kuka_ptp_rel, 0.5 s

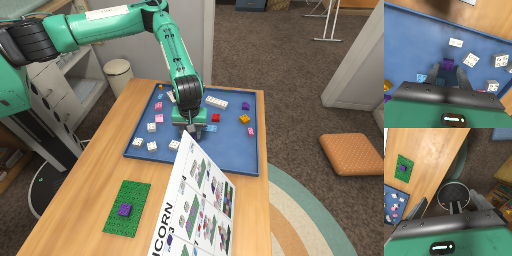R joints 113 16 -88 95 -66 97 -99, 498 10 1102, 0 0 -100, 0 -100 0, 110. L joints 106 86 -117 99 89 -80 -22, 470 579 835, -1 1 -100, -57 -82 0, 46. Torso joints 542. Base. Camera 865 385 1398, -57 29 -77, 49 87 -3

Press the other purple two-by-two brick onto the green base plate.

R: PTP_REL {A1 -0.21, A2 0.08, A3 -0.13, A4 0.29, A5 -0.21, A6 -0.25, A7 0.11}
L: PTP_REL {A1 -2.76, A2 -0.82, A3 -1.89, A4 -0.89, A5 -0.54, A6 4.62, A7 0.02}
SET_torso({t1 3.1})
